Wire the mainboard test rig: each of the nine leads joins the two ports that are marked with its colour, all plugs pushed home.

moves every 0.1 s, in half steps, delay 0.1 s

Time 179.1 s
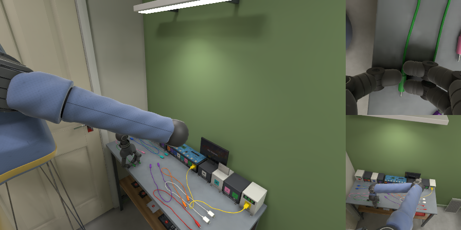C525 R434708482514598515566480572001t500486658i515508660m485511660e502597403

hold
Ri500484490
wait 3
R498496500
R498484500
R498470500500498500500e513466511
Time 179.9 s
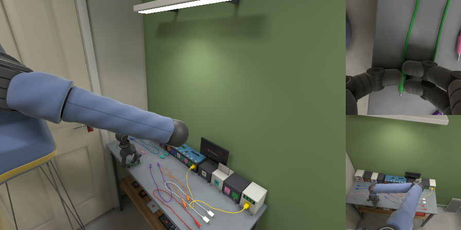C525 R434708482514598515566479572000t500486658i515508660m485511660e502597403

R496456498498492500500t500521486i500483489m500480489e522440520
R496438500496484504500e524424523
R498424500491478505500e530406521
R506416499489472507500e531406509
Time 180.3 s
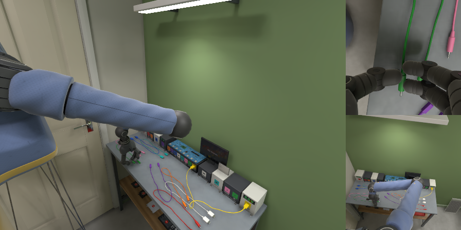C525 R434700482513598515562481576000t500487659i515508661m485511661e506586407

R519414496487466507500e531420489
R546432487485458507500e534436461
R573452477483452506500e536438443
R591474471483452506500e534424447
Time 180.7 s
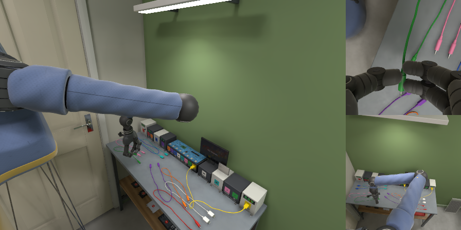C525 R441682480504600508537491593000t500487659i515508661m485511661e514565403

R600492470483454504500e529430453
R604500471484454502500e520448462
R604502471484454500500e514440477
R604500469484454498500e509442489
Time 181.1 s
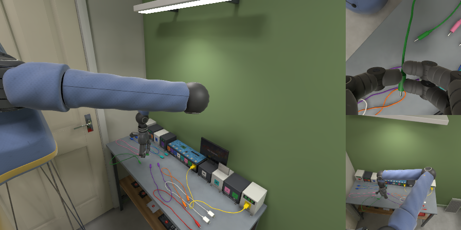C525 R460681474500600498507502600000t500487659i515508661m485511661e519554396

R604500469484454496500e507456489
R602502468484454496500
R602500468484454494500
R602502468485454492500
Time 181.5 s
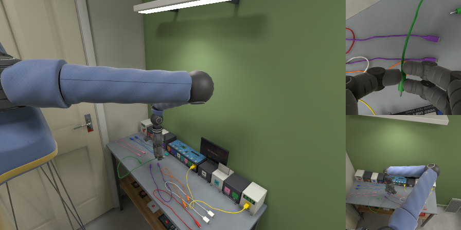C525 R483682467504599487473513595000t500487659i515508661m485511661e520544393

R600504470487456491500e502478496
R591512475489460491500
R578518484491466491500
R557532496495478493500
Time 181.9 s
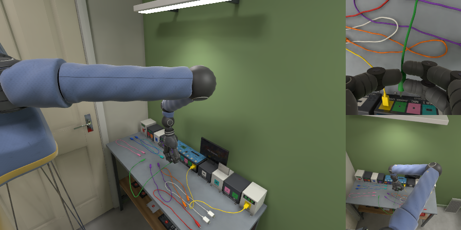C525 R506684460514597481444524580000t500487659i515508661m485511661e521540392

R542542506496488496500e495538512
R529548513498494496500
R518546516
R514532518
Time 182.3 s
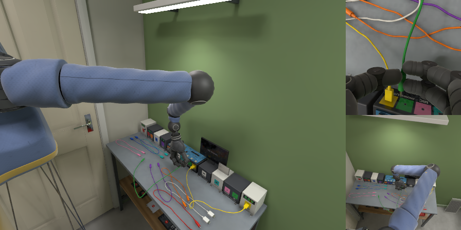C525 R517692461518596479436528572000t500487659i515508661m485511661e520545394

R514514516
R509502511
hold
hold
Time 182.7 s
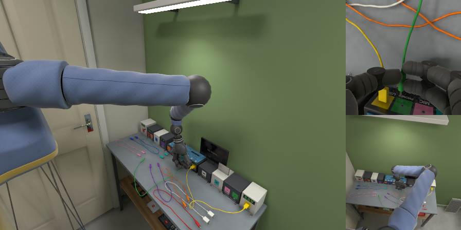C525 R520698464519596479436528572000t500487659i515508661m485511661e519549397

hold
R501498506
R507500513
R509500515500498500500
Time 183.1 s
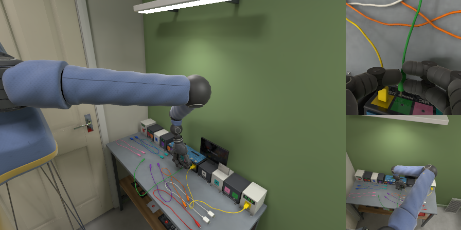C525 R521698465519596479436528572000t500487659i515508661m485511661e519549398

R509500513
R507498511
R507496509
R507496507
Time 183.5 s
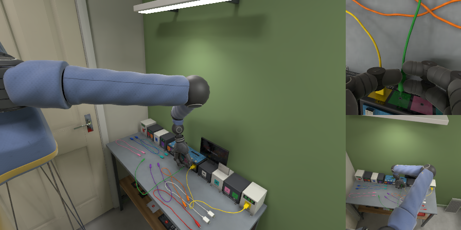C525 R523698468519596479436528571000t500487659i515508661m485511661e518550400

R505498507
R504496504502500500500
hold
R498496502500500500500
